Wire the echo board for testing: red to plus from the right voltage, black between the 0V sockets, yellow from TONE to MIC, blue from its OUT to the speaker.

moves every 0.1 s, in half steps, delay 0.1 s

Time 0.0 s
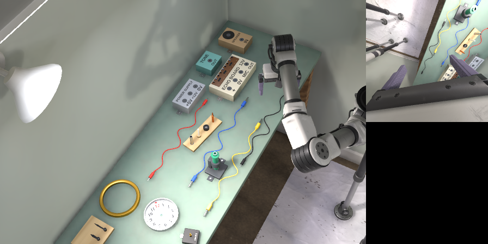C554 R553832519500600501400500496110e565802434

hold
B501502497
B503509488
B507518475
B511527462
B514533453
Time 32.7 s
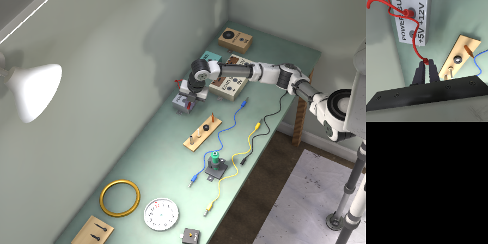C554 R471894556473596504595528483011e574864566

R571496548544478493500
R571498548543478492500
R572498549542476490500e569476522
R572498549542476490500e573474520
R574498548539474489500e575474516
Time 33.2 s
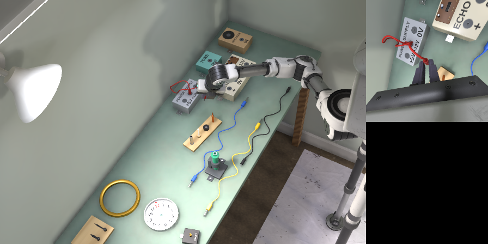C554 R488893568474590535596523512011e591859572

R574500548538474488500e578470513
R571500548534474486500
R568500547531474485500
R559500542524476488500
R550500533519482492500
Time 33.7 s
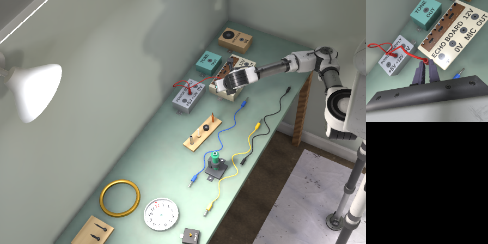C554 R506893580472579555592506539011e611853574

R536500523511488495500e549484497
R524500517506492498500
R511500509502494499500
R505500504
hold
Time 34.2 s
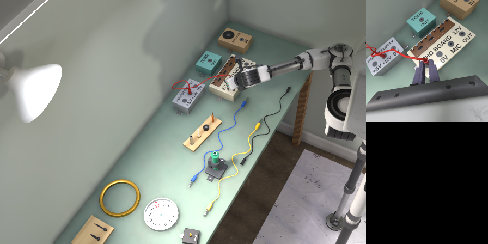C554 R513893585469576558588500547011e619850573

hold
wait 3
R496508501
R492516503
R490524503
R491526501
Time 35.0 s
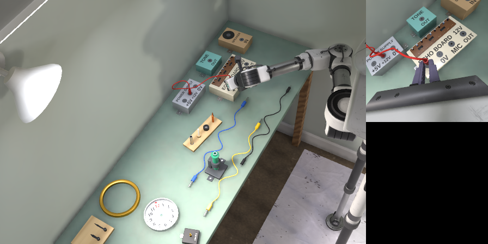C554 R512895585469576557588500547011e618852573

R496524501
R498522501
R500518503
R500516500
R500514500e500500500
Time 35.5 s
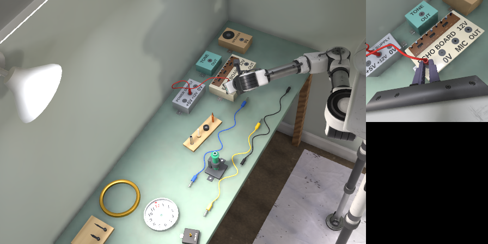C554 R511900585469576558588500547011e617855573

R500518500
hold
hold
R500508500
R500498500
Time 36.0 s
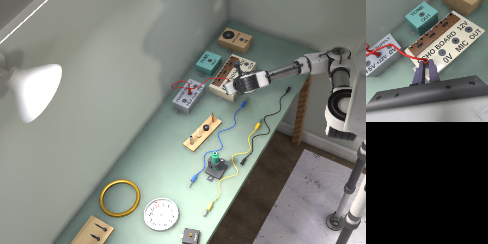C554 R511900585468574559588500547011e617855573

R500494497
R502492496
R502498496
R502504499
R500510500
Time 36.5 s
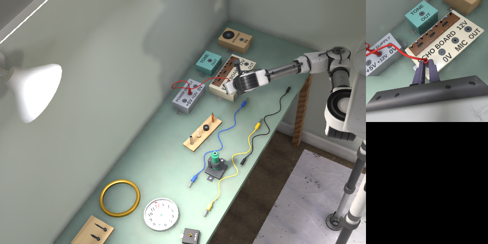C554 R511900585469576557588500547011e617854573

R500512500
R500512500
R500512500
R500510500
hold
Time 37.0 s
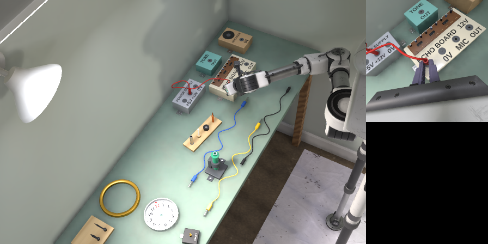C554 R511902585469575558588500547011e618856572

hold
hold
R500512497497500500500
R500520497496500498500
R502528496495500496500e497504500
R500532497492500496500
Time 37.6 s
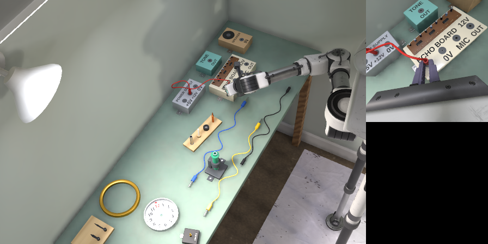C554 R511903585469575558588500547011e618856572

R500528500
R498524501
R500518500495500496500
R499510498498500497500
R499504498
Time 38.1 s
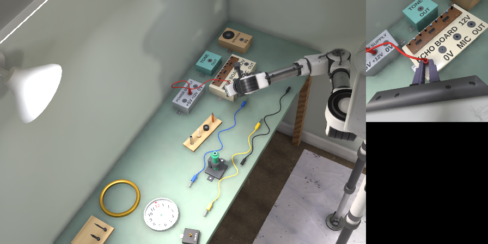C554 R511904585469576557588501547011e618856572

R500500500499500498500
R500500500500500500500
hold
hold
R500500500500500500517
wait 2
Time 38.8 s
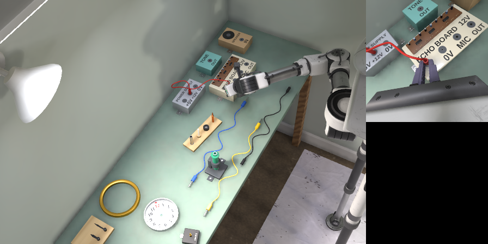C554 R511904585469576557588500547011e618856572

hold
hold
hold
R505490489
R511478477
R519456464500498497500e508476504
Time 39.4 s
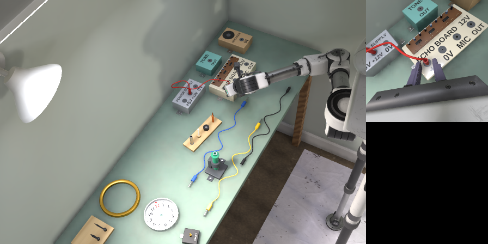C554 R512903584469576557588500547028e618856572

R523438457501496494500e505460507
R523424459500486486500e500442507
R520420469498476472517e497428510
R526430484498466462500e502420506
R531446495499462457500
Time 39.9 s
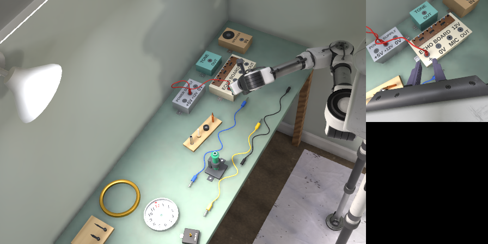C554 R517886575473580554581489557028e619841574

R541464503498460455500
R550474504496458453500
R557486504498460452500
R558494506499460454500
R562500508499460454500e525456490
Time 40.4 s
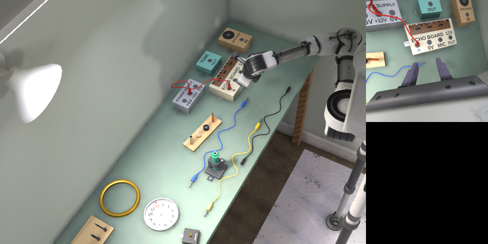C554 R529878575488588546547465581045e624828573

R565502508498460455500e526458489
R565500508498460455500e524460488
R565502508498460455500e522464487
R566502510499460454500
R567502509499460454500
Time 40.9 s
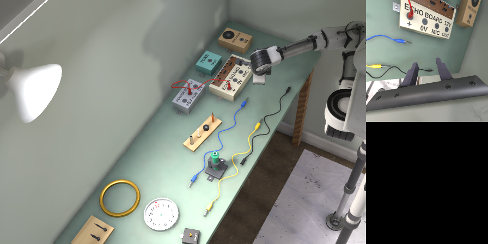C554 R545879578507590543501456590045e630818569

R566508510498460455500
R564516511498460455500
R563526509498460455500
R560534509499462457500
R557540511499462457500e501480494
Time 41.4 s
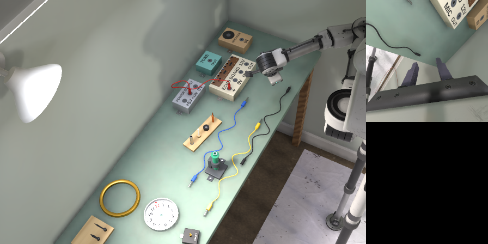C554 R561883580525584548454466582045e634813566

R553546512499462457500e493482497
R546550509500462458500
R536556506499464461500
R522552504498470467500
R511544505498476472500
